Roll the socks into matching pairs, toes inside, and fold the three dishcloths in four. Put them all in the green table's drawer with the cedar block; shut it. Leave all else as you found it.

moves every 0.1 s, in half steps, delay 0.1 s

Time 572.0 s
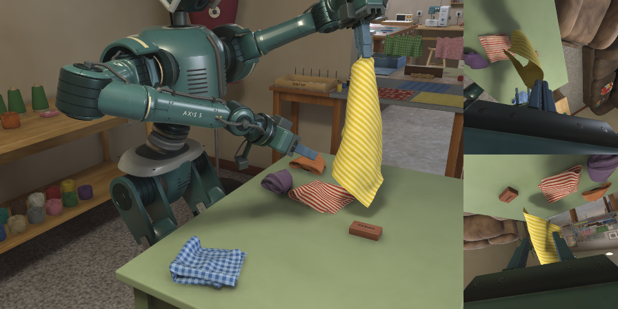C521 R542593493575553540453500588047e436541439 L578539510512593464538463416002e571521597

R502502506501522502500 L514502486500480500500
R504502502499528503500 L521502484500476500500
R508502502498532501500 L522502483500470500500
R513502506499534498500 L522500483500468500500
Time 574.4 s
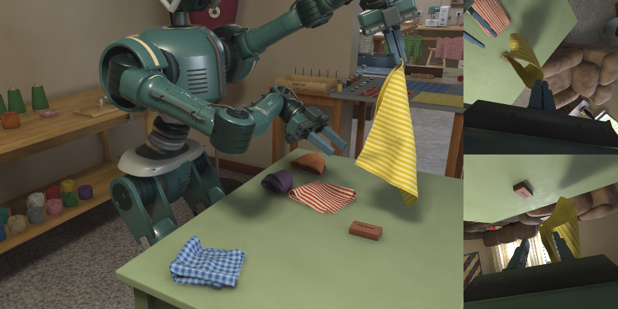C521 R565596509564542436571500570047e499572475 L593540498537593493592462492002e556516570

hold
hold
hold
R501498502
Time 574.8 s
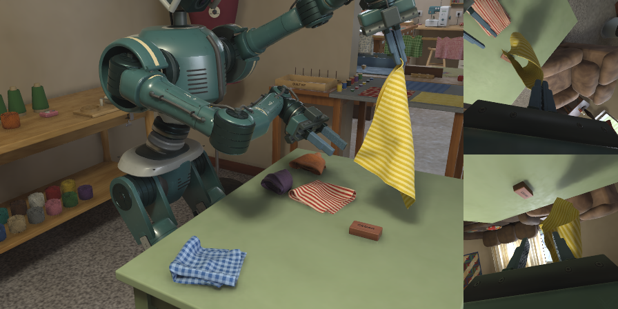C521 R565596509564543436571500571047e499572475 L593540498537593493592462492002e556516570

hold
hold
hold
hold
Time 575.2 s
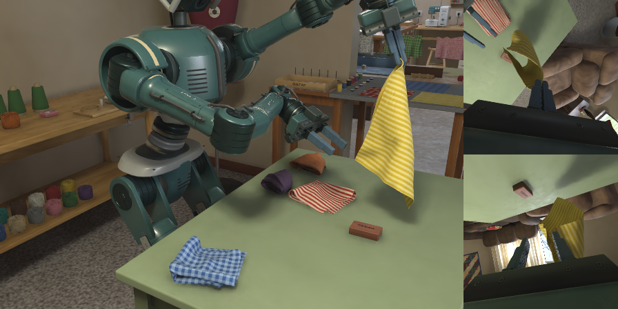C521 R565596510564543436571500571047e499572476 L593540498537593493592462492002e556516570

hold
hold
hold
hold
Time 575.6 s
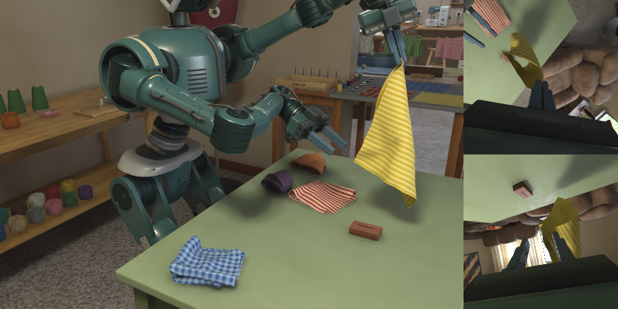C521 R565596510564543436571500571047e499572476 L593540498537593493592462492002e556516570

hold
hold
hold
hold
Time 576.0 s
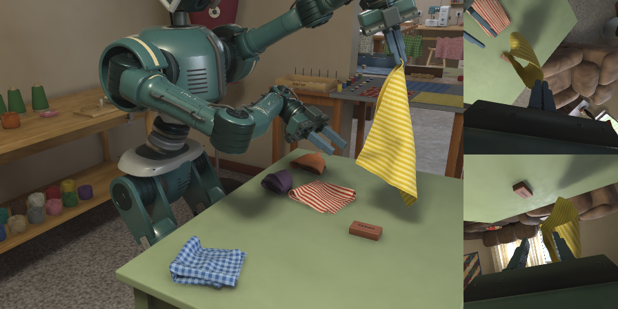C521 R565596510564543436571500571047e499572476 L593540498537593493592462492002e556516570

hold
hold
hold
hold
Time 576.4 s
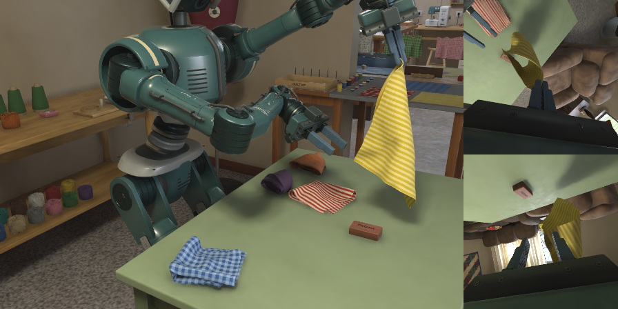C521 R565596510564543436571500571047e499572476 L593540498537593493592462492002e556516570

hold
hold
hold
hold
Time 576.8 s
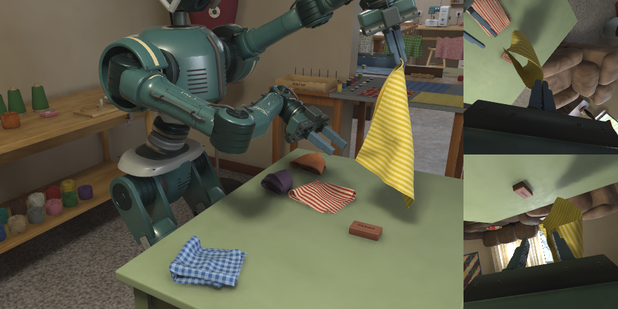C521 R565596510564543436571500571047e499572475 L593540498537593493592462492002e556516570

hold
hold
hold
hold
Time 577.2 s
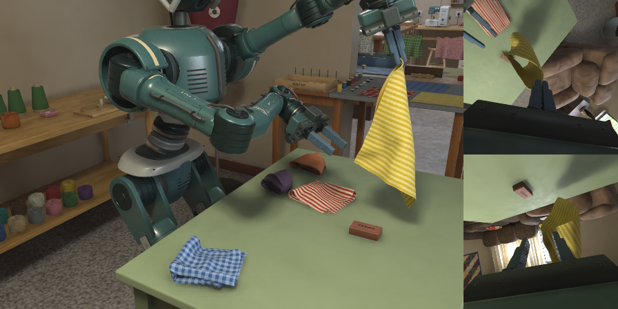C521 R565596510564543436571500571047e499572475 L593540498537593493592462492002e556516570

hold
hold
R509504492500500500477
R518510483
R527516475
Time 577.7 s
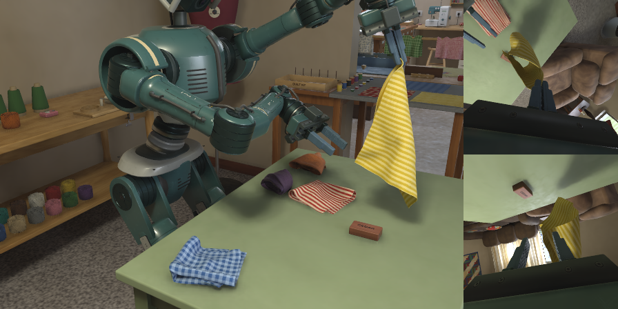C521 R566597509564542436571500571038e499572475 L593540498537593493592462492002e556516570

R529518471
R532518469
R534518468e496498493
R531516470e497498495
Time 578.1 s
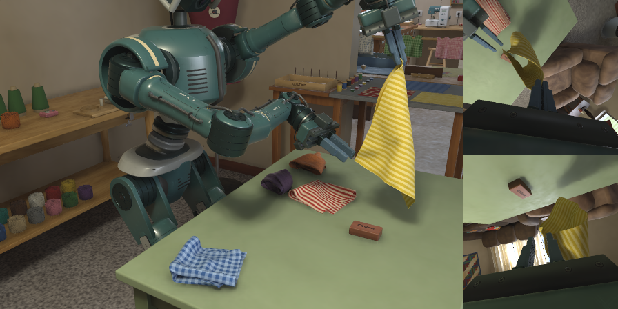C521 R572600503564542436571500571024e498573473 L593540498537593493592462492002e556516570

R527514475e497498495
R519512482e498500497
R513508487e499500498
R507504493e499500498
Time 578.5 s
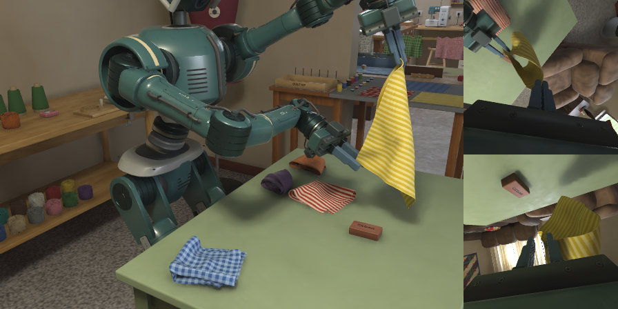C521 R578603498564543436571500571024e497572473 L593540498537593493592462492002e557516570

hold
hold
hold
hold
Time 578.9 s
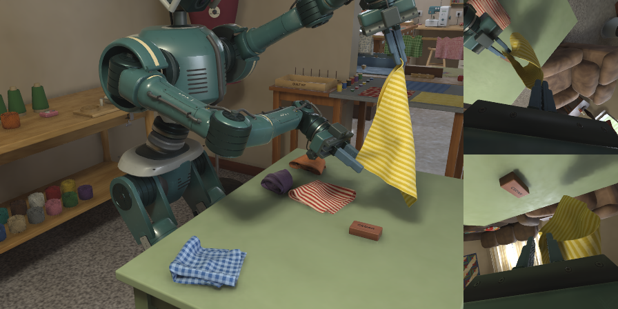C521 R578604497564542436571500571024e497572473 L593540498537593493592462492002e557516570

hold
hold
hold
hold
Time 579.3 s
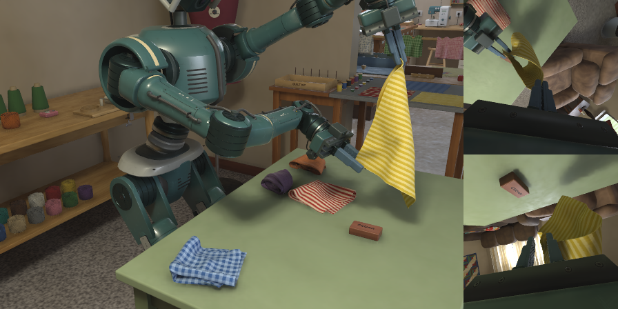C521 R578604497564542436571500571024e497572473 L593540498537593493592462492002e557516570

hold
R500500500500500500476
hold
hold
hold
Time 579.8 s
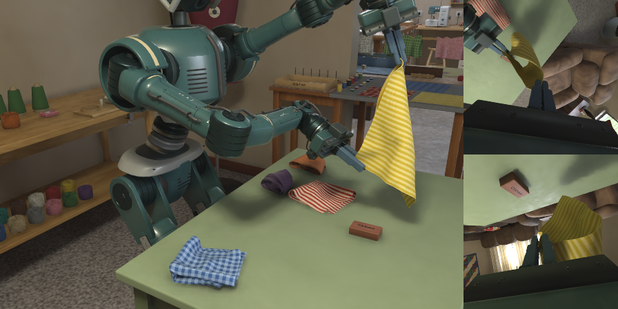C521 R578604497564542436571500571002e497572473 L593540498537593493592462492002e557516570

hold
hold
hold
hold
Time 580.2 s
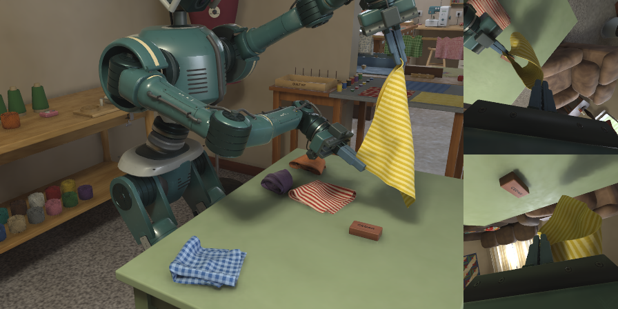C521 R578604497564542436571500571002e497572473 L593540498537593493592462492002e557516570

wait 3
R493502497501494504500 L498500504499502503500
R487504494499488510500 L494500509496504505500
R483500492499484513500 L491500511494506506500
R481496493497482514500 L489500512494506506500
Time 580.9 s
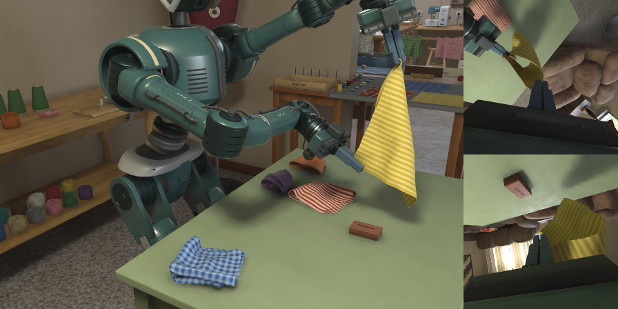C521 R576604496566546440565505575002e495571469 L592540500534593490593465490002e559516574

R478494493497482514500 L489500512496506508500
R476492489500482514500 L490500514496506508500
R473490489500482514500 L488500515496508508500
R473488489498482516500 L485500517494508506500
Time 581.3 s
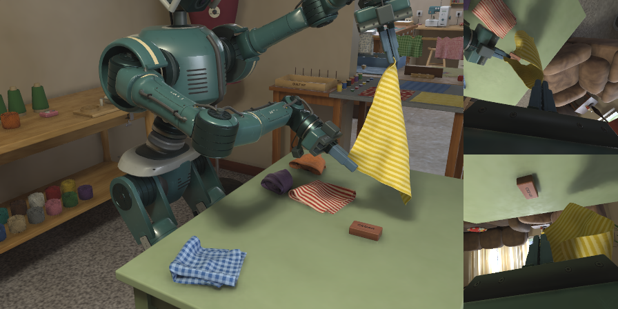C521 R571602494568553449554512583002e489568461 L590540503529595485594469486002e563516579

R472488490498480516500e471472467 L484500520494508506500
R471484488498480516500e467470464 L484500520496506508500
R468482488498480516500e466470467 L483500521496506508500
R468480488498480516500 L483500521496508508500
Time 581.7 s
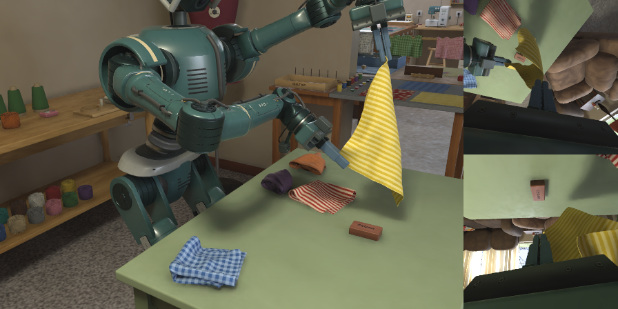C521 R565599492568560458540518590002e482562454 L586540507524595480595473483002e566517586

R466480489498480516500 L482498524496508508500
R466478492498480516500 L482498524496508508500
R465474490498480516500 L480500525496508508500
R465472490498480518500 L480500525494508506500e511502538
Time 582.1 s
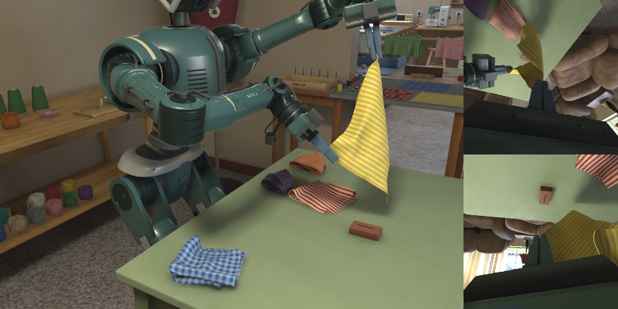C521 R557595489566567467524523594002e474557448 L583540512518595476595477478002e569519593

R466470492498480518500 L479500526494508509500
R467470493498478516500 L479500526494508509500
R466472492498478516500 L479504526496508508500
R466472492499480517500 L479506526496508508500
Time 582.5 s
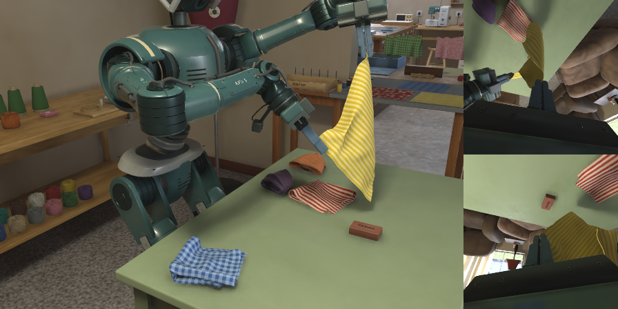C521 R550588488562575476506526596002e466551444 L578540517511595470594480473002e571520601

R465474494498480518500 L479508526496508508500
R466476496498478518500 L479510526494508509500
R466478496497478517500 L479514526494510509500
R467476498498478516500 L477516527496510508500
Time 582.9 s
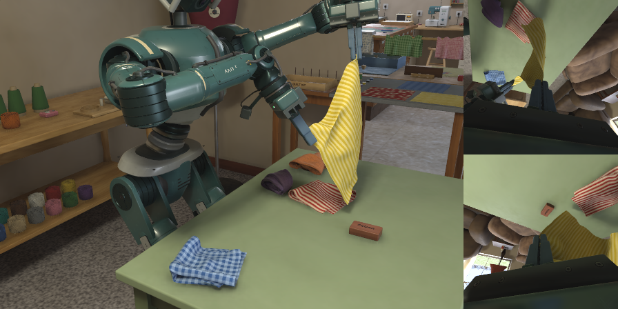C521 R543583486555582484488527595002e460546442 L574542523504594466593484468002e574524609

R468478499499478517500 L477518527496508508500
R470478498498480518500e484474498 L479518526494508509500
R472480502498480518500 L480520528494508509500
R473480503498478518500 L480520528494508506500
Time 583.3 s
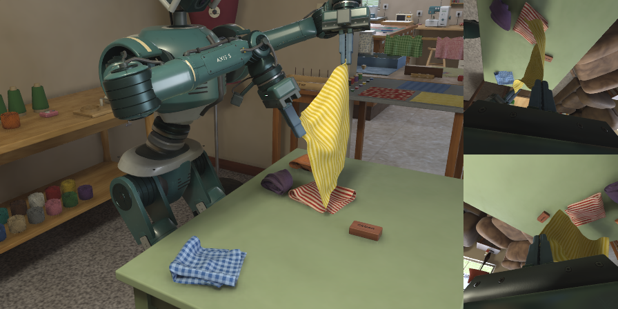C521 R536578486546588490470526592002e456541441 L569546528497592462592488463002e575529617

R473480503498478516500 L479522526494508506500
R474478505498480516500 L479522523496510508500
R476480507498480516500 L480520525496508508500
R479480509498480518500 L482520524496508508500
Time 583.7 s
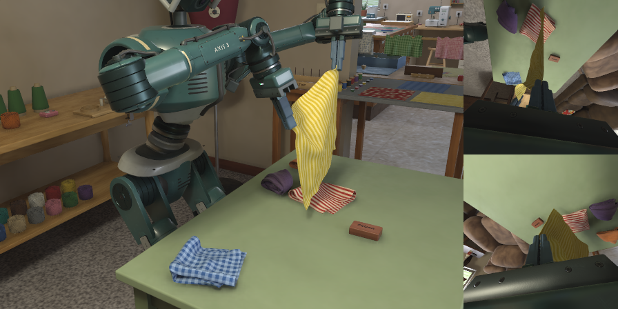C521 R531574487536593496453522586002e455539441 L565551534490591459590490458002e575534624

R481480508497480517500 L482520524494508509500
R482480509498480516500 L483518521496508508500
R482480512498480516500 L483518521496508508500
R483480511498480516500 L483516521494510506500
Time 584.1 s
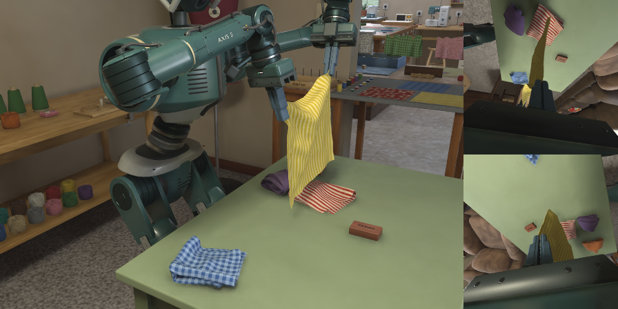C521 R527570489525597499439517577002e458536443 L561555538483588456588493453002e575538630

R485482510498480516500 L484514520494508506500
R486482512498480516500 L485512517494508506500
R488482510498482516500 L487512516496508508500
R491482511498482516500 L488510515496508508500
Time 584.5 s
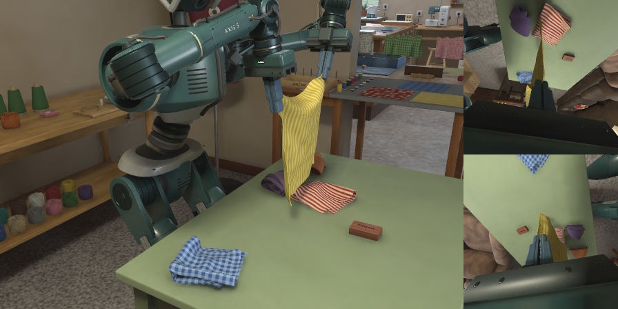C521 R524566491514599500427510568002e461533444 L558558542477586454585495448002e574542636

R491484511498482516500 L490510514497506507500
R492486510499482513500e517484511 L490508514496506505500
R494486509499484513500e509474511 L491506511496508505500
R496488508499486513500e509468513 L492504510496506505500
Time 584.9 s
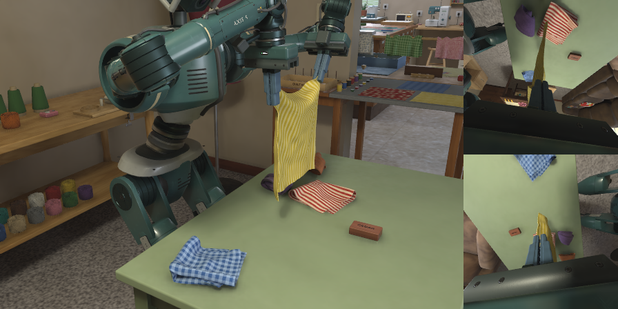C521 R522563494503600500419503558002e465529447 L556560545471583453583497444002e573544640

R496494505498490508500e506480508 L496502505498504504500
R498498501
hold
hold
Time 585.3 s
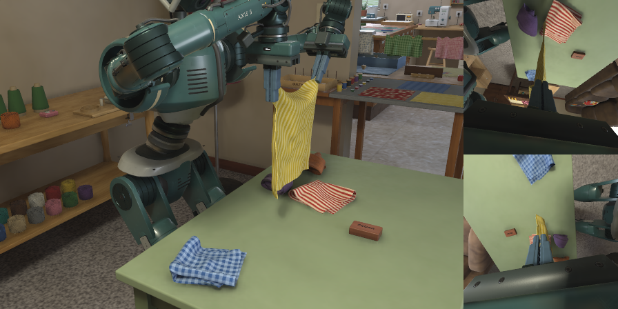C521 R522562494500600500416500554002e466526448 L555560545469582452582498443002e572545641

hold
hold
hold
hold
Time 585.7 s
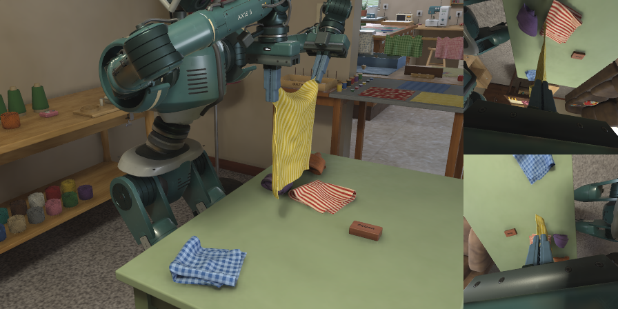C521 R522562494500600500416500555002e466527448 L555560545469582452582498443002e572545641

hold
hold
hold
hold
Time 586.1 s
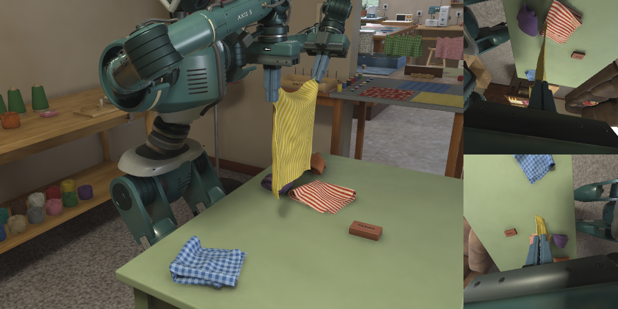C521 R522562494500600500416500555002e466527448 L555560545469582452582498443002e572545641

hold
hold
hold
hold
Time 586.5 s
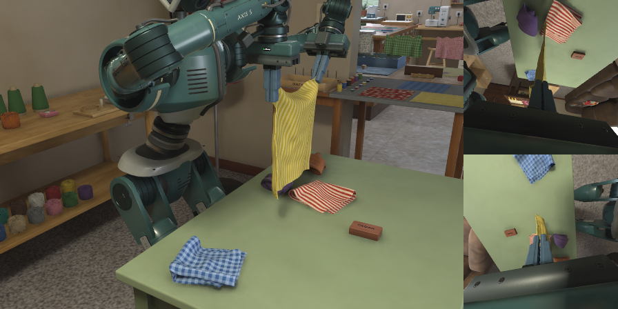C521 R522562494500600500416500555002e466527448 L555560545469582452582498443002e572545641

hold
hold
R497500499 L501494502
R492500498 L499486503
R489500498 L501480504
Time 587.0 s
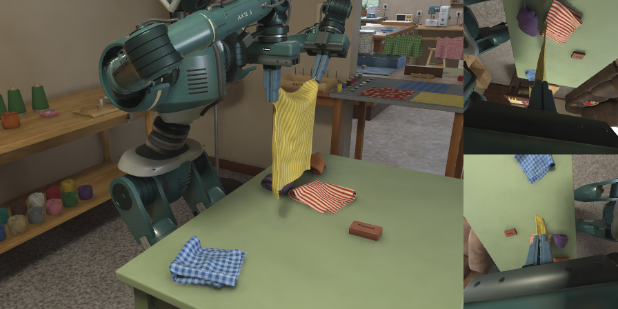C521 R521562494500600500416500555002e465527448 L556559546469582452582498443002e572544641

R489500498 L501478504
R492500498 L502482503
R494500499 L501486502
R496500501
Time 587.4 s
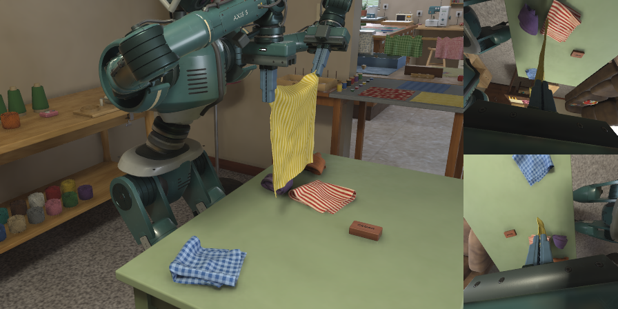C521 R519562494500600500416500555002e464527447 L556555546469582452582498443002e572543640

hold
R500500500
hold
hold
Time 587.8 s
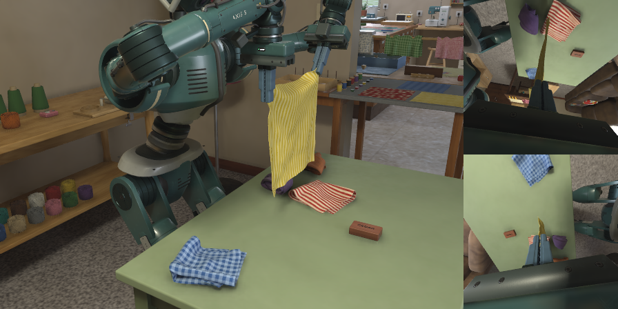C521 R519562494500600500416500555002e464527447 L556554546469582452582498443002e572543640

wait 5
B495495500
B487488500
B478481500
B471475500
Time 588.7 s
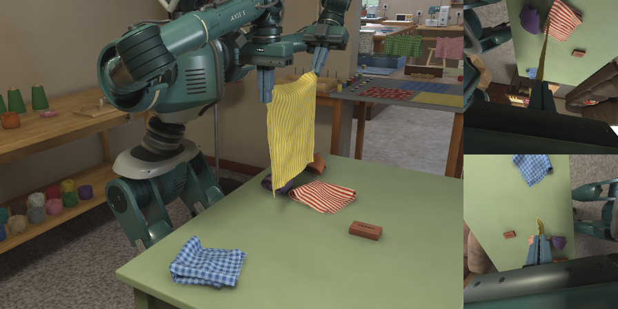C521 R515562493499600500416500555002e457527446 L552555546468582452582498443002e566543639

B466470500
B464467501
B463466501
B465468500
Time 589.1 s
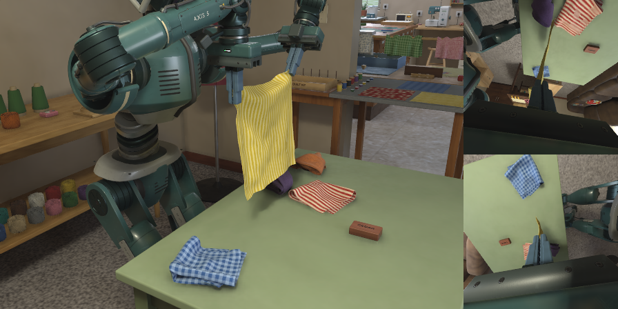C521 R496562490500600500416500554002e438527443 L532554543469582452582498443002e546543636

B468472500
B474477500
B482484500
B491492500
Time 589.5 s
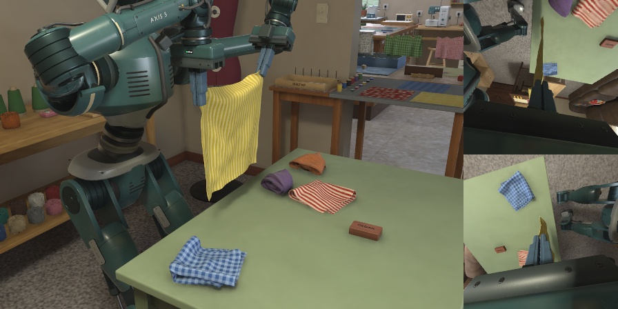C521 R479562488500600500416500554002e422527441 L515554541469582452582498443002e531543634

hold
hold
hold
hold
